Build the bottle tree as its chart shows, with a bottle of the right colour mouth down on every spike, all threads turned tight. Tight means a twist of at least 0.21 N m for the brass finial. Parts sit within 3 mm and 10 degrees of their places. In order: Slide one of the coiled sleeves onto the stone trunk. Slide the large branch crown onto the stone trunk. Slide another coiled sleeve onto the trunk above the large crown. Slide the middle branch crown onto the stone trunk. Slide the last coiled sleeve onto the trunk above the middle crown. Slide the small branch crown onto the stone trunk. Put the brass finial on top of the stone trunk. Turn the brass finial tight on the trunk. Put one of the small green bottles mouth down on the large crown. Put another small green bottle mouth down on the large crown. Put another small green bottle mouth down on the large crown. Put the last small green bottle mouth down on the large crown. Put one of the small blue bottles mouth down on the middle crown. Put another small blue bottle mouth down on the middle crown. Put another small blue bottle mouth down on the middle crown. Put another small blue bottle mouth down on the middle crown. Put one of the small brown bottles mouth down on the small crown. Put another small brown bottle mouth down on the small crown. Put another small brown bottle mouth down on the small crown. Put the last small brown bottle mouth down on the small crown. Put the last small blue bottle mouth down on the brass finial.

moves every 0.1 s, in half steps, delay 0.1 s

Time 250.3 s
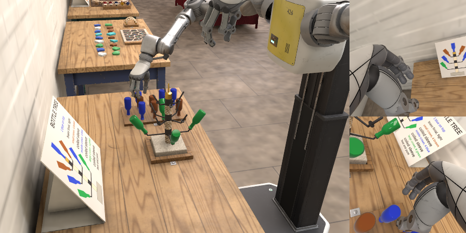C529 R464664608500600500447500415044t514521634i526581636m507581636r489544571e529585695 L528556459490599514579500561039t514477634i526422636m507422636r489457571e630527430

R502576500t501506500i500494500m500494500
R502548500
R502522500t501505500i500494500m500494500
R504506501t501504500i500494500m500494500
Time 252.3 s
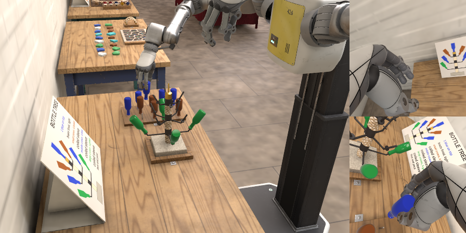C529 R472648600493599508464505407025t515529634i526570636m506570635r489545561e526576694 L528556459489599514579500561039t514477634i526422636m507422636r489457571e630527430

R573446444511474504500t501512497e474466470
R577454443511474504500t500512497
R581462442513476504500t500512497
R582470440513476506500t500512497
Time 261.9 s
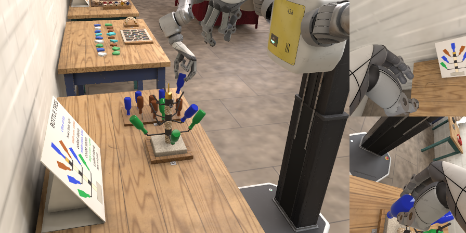C529 R511638596476592470595516474025t515528634i526570636m507569635r489546560e525565694 L528556459490599514579500561039t514477634i526422636m507422636r489457571e630526431

R520464413488474514500t501513497
R514476446492484510500t501513497
R505492483497494505500t501513497
Rt501513497
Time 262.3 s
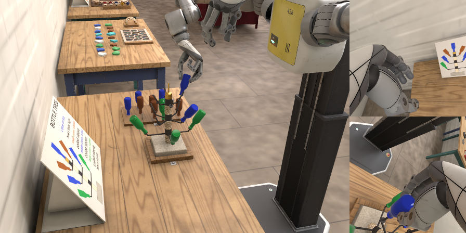C529 R514632577473587459596525490025t515528634i526570636m507569635r489546560e517567682 L528556459490599514579500561039t514477634i526422636m507422636r489457571e630526431

Rt501513497
Rt501513497
Rt501513497
R500504498500500498500t501513497
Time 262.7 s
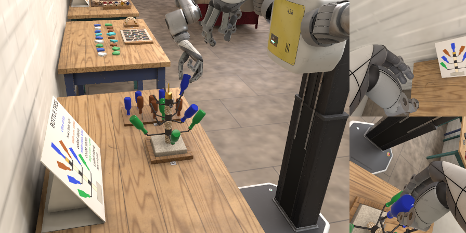C529 R514632577473587458596525490025t515528634i526570636m507569635r489546560e517567682 L528555459489599514579500561039t514477634i526422636m507422636r489457571e630526431

R494518491501498496500t501513497
R492526487503498495500t501513497m500496499e485512472
R492526487t501513497
R492526487t501513497
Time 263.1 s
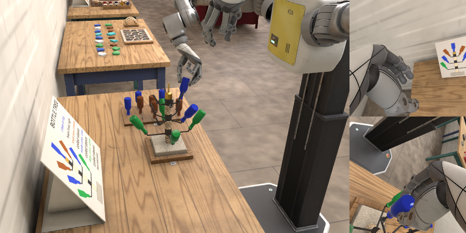C529 R513635575476588459597523491025t515528634i526570636m507569635r489546560e515569679 L528556459489599514579500561039t514477634i526422636m507422636r489457571e630527431

R491530485t501513497
R493532487t501513497
R494526491t501513497
R497514494t501513497
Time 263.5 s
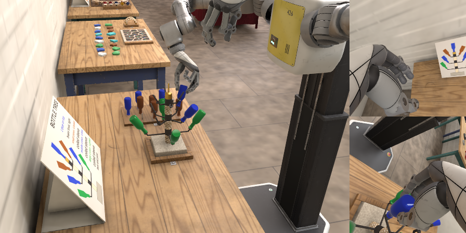C529 R511642572476588459597522491025t515528634i526570636m507569635r489546560e514573675 L528555459489598514579500561039t514477634i526422636m507422636r489457571e630527431

Rt501513497
R502500502t501513497
Rt501513497
Rt501513497
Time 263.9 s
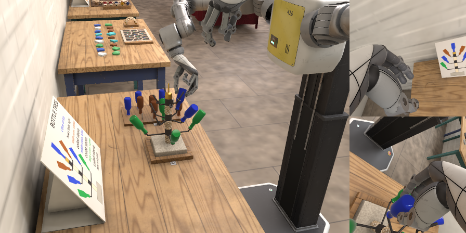C529 R510644571476588459597523491025t515528634i526570636m507569635r489546560e513575674 L528556459489598514579500561039t514477634i526422636m507422636r489457571e630527431

Rt500507499i499496499m500498499
R501498504t500501500i500499500m500499500
Rt500499500i500501500m500501500
R502498502
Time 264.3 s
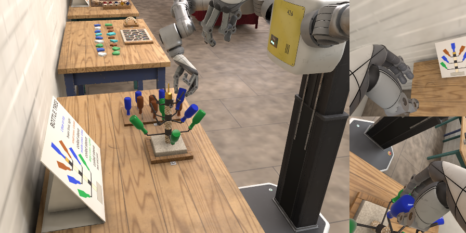C529 R510644571476588459597523491026t515527635i526570636m507570635r489546560e513575674 L528556459489598514579500561039t514477634i526422636m507422636r489457571e630527431

R505492503t500499500i500501500m500501500
R505484507i500501500m500502500
R508470521502502498500t500498500i500503500m500503500
R512450541501506496500t499495500i499507500m500507500r500499503
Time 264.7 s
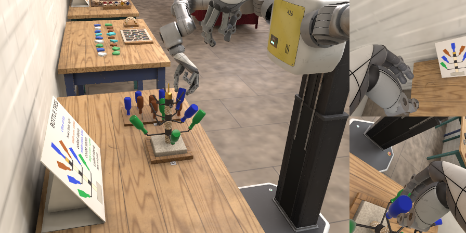C529 R511642572476588460597523491030t514526635i527572636m507572636r489546560e514574675 L528556459489598514579500561039t514477634i526422636m507422636r489457571e630527431

R503456560505512493500t499493499i499509499m500508499r500498506
R487488580508520488500t499496499i499506499r500497507e530474553
R474516590510526486500t500499500m500503500r500498507e532484551 Le494496499
R466528592512528486500
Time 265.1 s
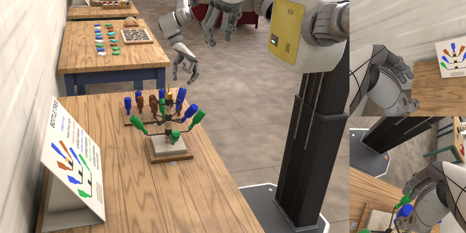C529 R509636586477591466597517480044t514520634i526581635m507580635r489543567e519567685 L528555459489598514579500561039t514477634i526422636m507422636r489457571e630526431

R466530588512526486500r500500503
R465526586512526486500
R468530587512528486500
R466530588512528486500e521500525
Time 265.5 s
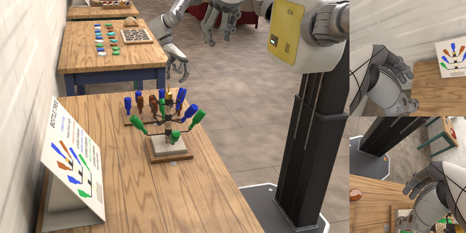C529 R501643606482596478592509462044t514521634i525581635m507581635r489543571e526566695 L528556459489598514579500561039t514477634i526422636m507422636r489457571e630527430

R466530588512526486500e515498517
R467534586512526486500e513504514
R467538584512528488500e510508510
R468542581512526488500
